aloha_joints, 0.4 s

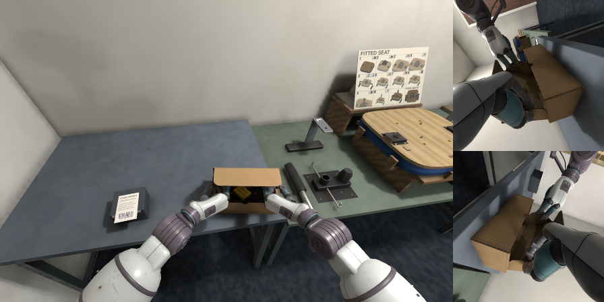R joints 7 37 -22 121 33 -17 -80, 603 -141 136, 97 -3 -25, 5 100 6, 0, tips 22 46 152, 31 63 154, 6 66 153. L joints 5 28 -25 123 5 -22 -61, 589 90 131, 96 14 -26, -16 98 -7, 0, tips 21 -48 152, 33 -65 154, 9 -67 153. Torso joints 539. Base. Head 5 44. Camera 147 7 742, 72 6 -69, 9 -100 0
[0.093, 0.484, -0.438, 2.150, 0.085, -0.391, -1.070, 0.00, 0.021, -0.048, 0.152, 0.033, -0.065, 0.154, 0.009, -0.067, 0.153, 0.119, 0.648, -0.389, 2.114, 0.570, -0.289, -1.399, 0.00, 0.022, 0.046, 0.152, 0.031, 0.063, 0.154, 0.006, 0.066, 0.153, 0.539, 0.000, 0.000, 0.000, 0.086, 0.768]

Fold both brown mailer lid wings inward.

[0.091, 0.481, -0.439, 2.153, 0.084, -0.401, -1.071, 0.00, 0.021, -0.047, 0.152, 0.033, -0.066, 0.154, 0.009, -0.068, 0.153, 0.123, 0.646, -0.391, 2.111, 0.569, -0.299, -1.399, 0.00, 0.023, 0.064, 0.146, 0.029, 0.049, 0.147, 0.006, 0.064, 0.152, 0.539, 0.000, 0.000, 0.000, 0.086, 0.768]
